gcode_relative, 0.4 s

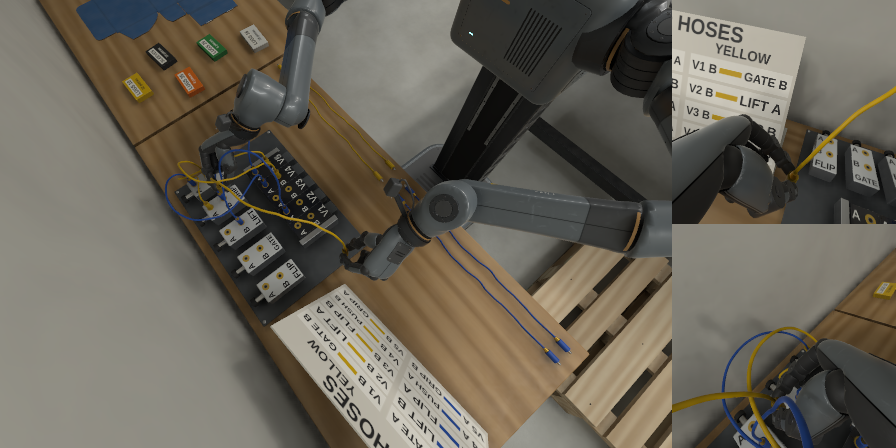R 758 -179 157, 51 47 -72, 45 -86 -24, 0, tips 13 35 123, 24 56 125, 6 45 63, -14 43 56. L 632 118 150, 28 -61 -74, -82 -56 15, 0, tips 17 -37 123, 25 -59 124, 6 -45 63, -14 -42 56. Base. Camera 729 240 754, -18 -29 -94, -78 62 -5

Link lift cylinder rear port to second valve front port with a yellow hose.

T1 G91 G1 X28.4 Y23.4 Z-49.5
T2 G91 G1 X0.8 Y0.5 Z0.1
